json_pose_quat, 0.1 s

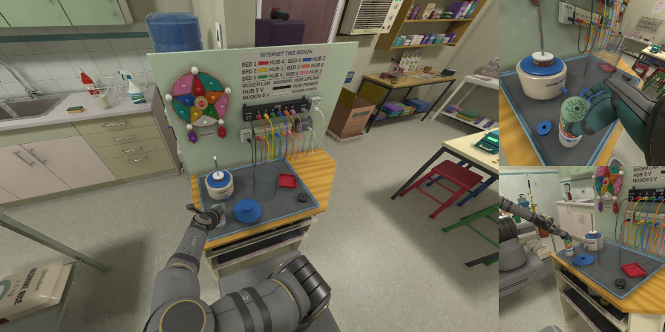R 435 148 116, 49 20 -85, 37 -93 0, 33, tips 13 8 104, 12 70 105, 6 38 52. Base. Head -18 44. Camera 17 134 765, 68 -22 -69, -31 -95 0
{"arm": {"position": [0.435, 0.148, 0.116], "rotation": [0.052, -0.944, -0.179, -0.271], "gripper": 0.033, "thumb": [0.013, 0.008, 0.104], "index": [0.012, 0.070, 0.105], "middle": [0.006, 0.038, 0.052]}, "base": [0.000, 0.000, 0.000], "head": [-0.315, 0.768]}

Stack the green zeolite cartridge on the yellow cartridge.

{"arm": {"position": [0.435, 0.147, 0.114], "rotation": [0.052, -0.945, -0.180, -0.270], "gripper": 0.034, "index": [0.013, 0.070, 0.105]}, "head": [-0.313, 0.768]}
